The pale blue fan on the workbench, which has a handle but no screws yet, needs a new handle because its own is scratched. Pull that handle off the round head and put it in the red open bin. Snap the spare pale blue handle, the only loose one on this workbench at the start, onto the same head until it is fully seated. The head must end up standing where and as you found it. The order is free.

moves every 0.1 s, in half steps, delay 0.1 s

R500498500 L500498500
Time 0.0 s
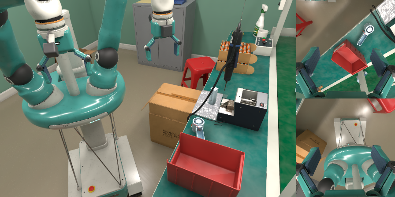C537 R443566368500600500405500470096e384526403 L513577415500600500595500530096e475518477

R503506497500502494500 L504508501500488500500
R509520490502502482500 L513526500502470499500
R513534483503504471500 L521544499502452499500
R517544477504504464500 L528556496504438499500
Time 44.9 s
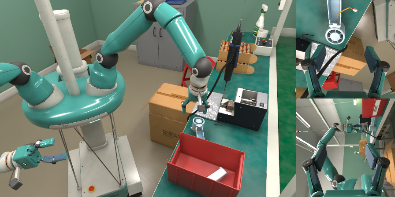C537 R418628355598485513514599508076e339569359 L546641410501599514400499509077e507541445

hold
hold
hold
hold
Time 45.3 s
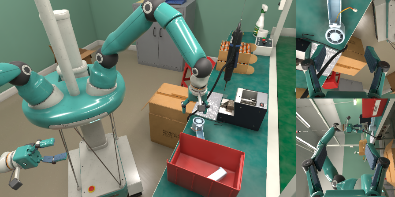C537 R418628355598485513514599508076e339569359 L546641410501599514400499509077e507541445

done
